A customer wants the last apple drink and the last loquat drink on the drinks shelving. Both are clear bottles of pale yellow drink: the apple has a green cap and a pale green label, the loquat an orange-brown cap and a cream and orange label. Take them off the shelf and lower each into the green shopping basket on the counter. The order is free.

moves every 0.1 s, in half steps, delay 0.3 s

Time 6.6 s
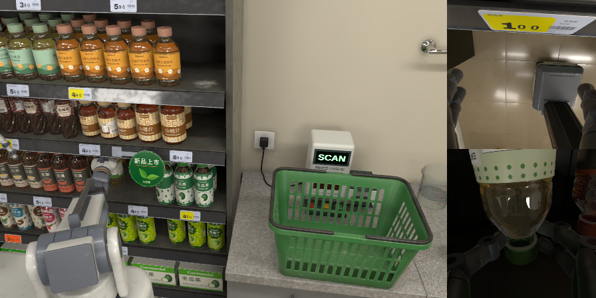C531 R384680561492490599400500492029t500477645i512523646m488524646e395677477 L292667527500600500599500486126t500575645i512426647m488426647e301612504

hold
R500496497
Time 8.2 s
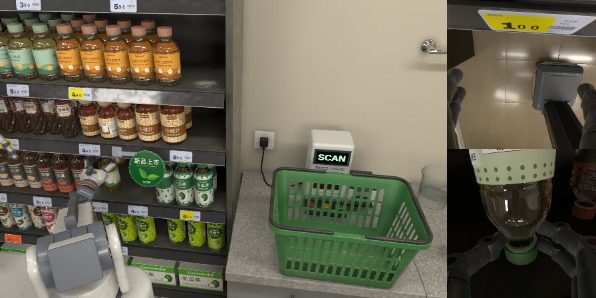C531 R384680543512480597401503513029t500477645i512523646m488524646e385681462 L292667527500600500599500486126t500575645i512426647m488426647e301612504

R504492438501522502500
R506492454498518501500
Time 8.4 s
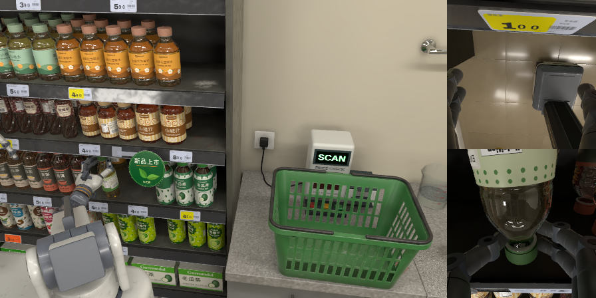C531 R384680538517480596402503518029t500477645i512523646m488524646e382681457 L292667527500600500599500486126t500575645i512426647m488426647e301612504

R503494478
Ri500492499
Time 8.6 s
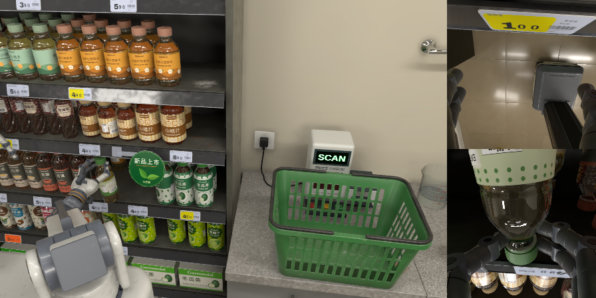C531 R384680530526480594404502527029t500477645i512523646m488524646e379681453 L292667527500600500599500486126t500575645i512426647m488426647e301612504

R500496500
hold
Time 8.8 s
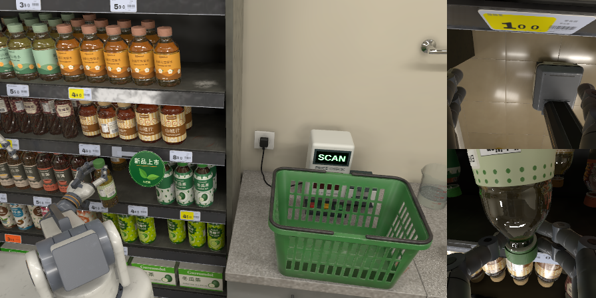C531 R385680524533481592406502534029t500477645i512522645m488524646e377680449 L292667527500600500599500486126t500575645i512426647m488426647e301612504

hold
hold
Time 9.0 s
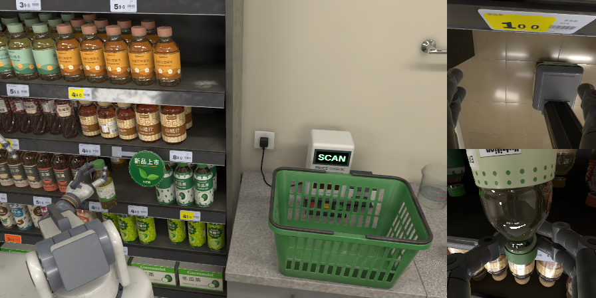C531 R385680524534481592406502535029t500477645i512523646m488524646e377680448 L292667527500600500599500486126t500575645i512426647m488426647e301612504

hold
hold
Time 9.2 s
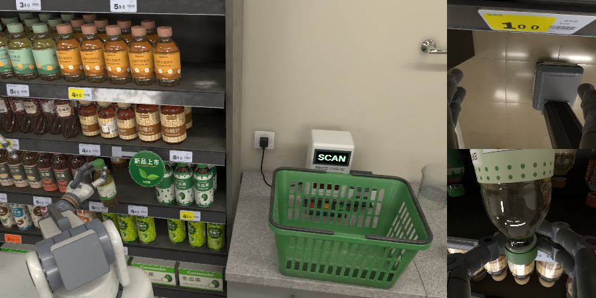C531 R384680524534481592406502535029t500477645i512523646m488524646e377680449 L292667527500600500599500486126t500575645i512426647m488426647e301612504

hold
hold
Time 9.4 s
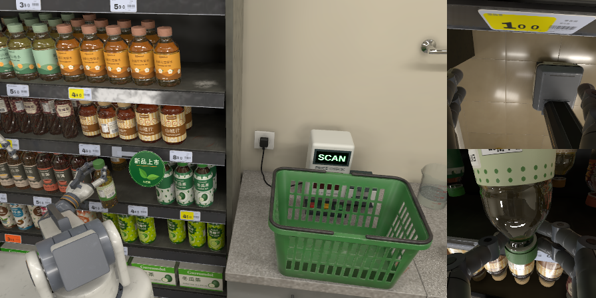C531 R384680524534481592406502535029t500477645i512523646m488524646e377680449 L292667527500600500599500486126t500575645i512426647m488426647e301612504

hold
R505488484498508501500
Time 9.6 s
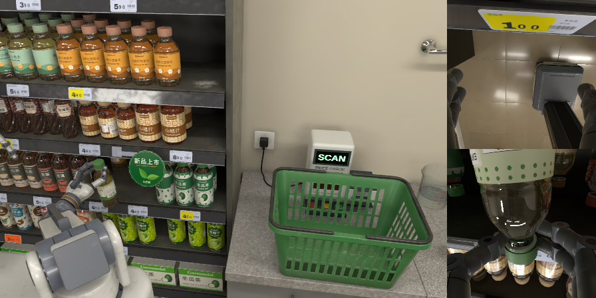C531 R384680524534481592406502535029t500477645i512523646m488524646e377680449 L292667527500600500599500486126t500575645i512426647m488426647e301612504

R508480467495518506500
R511476455493524508500
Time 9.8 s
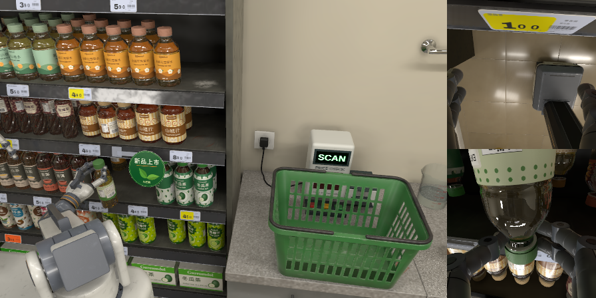C531 R384680524534481592406502535029t500477645i512523646m488524646e377680449 L292667527500600500599500486126t500575645i512426647m488426647e301612504

R513476451490528507500
R518476450492530506500
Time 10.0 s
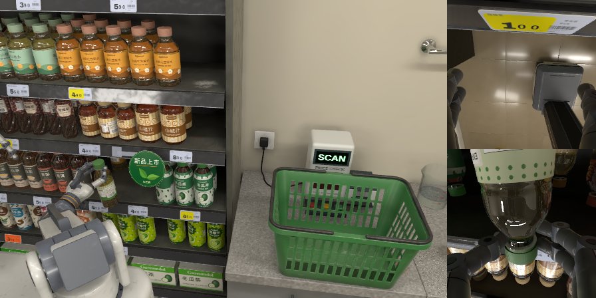C531 R385680523536482592407502537029t500477645i512523646m488524646e376679448 L292667527500600500599500486126t500575645i512426647m488426647e301612504

R522476449494532505500
R533472446495536506500
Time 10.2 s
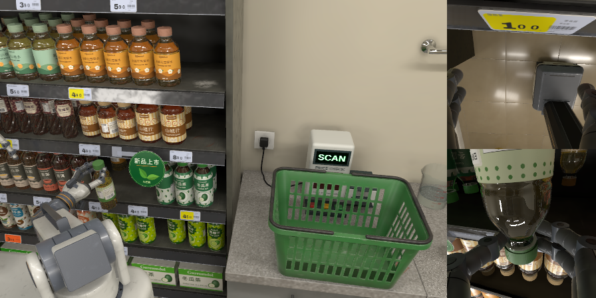C531 R386677518544485589410500544029t500477645i512523647m488524646e373675445 L292667527500600500599500486126t500575645i512426647m488426647e301612504

R541466445495542506500
R554460445495548506500
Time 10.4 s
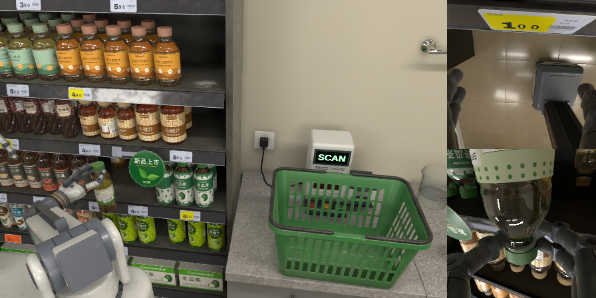C531 R388675513554490584416500554029t500477645i512523647m488524646e371672443 L292667527500600500599500486126t500575645i512426647m488426647e301612504

R568454448495550506500
R582448453496552505500
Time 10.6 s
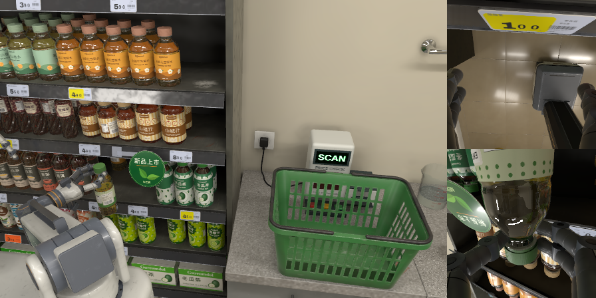C531 R390674508561492579421500561029t500477645i512523647m488524646e368668442 L292667527500600500599500486126t500575645i512426647m488426647e301612504

R593446457496554505500
R603446464496554505500
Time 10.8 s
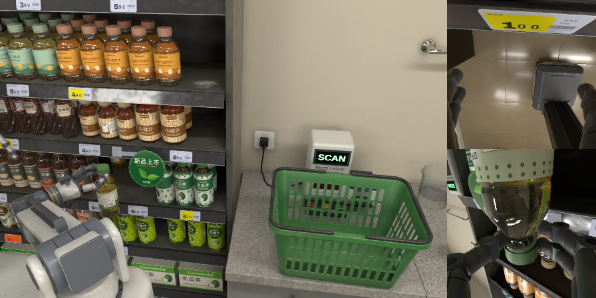C531 R397669501576496565435500576029t500477645i512523647m488524646e367664443 L292667527500600500599500486126t500575645i512426647m488426647e301612504

R612444473498550504500
R615444481500546503500
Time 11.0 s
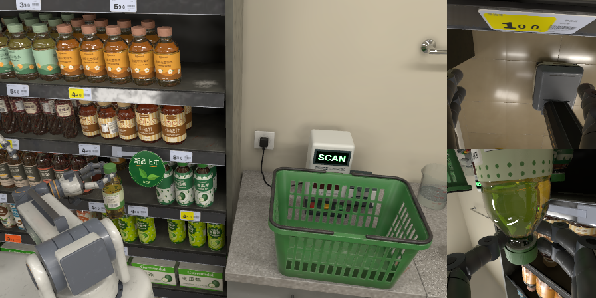C531 R406664495587499550450500587029t500477645i512523647m488524646e369659446 L292667527500600500599500486126t500575645i512426647m488426647e301612504

R615446485500540503500
R617448487501534504500
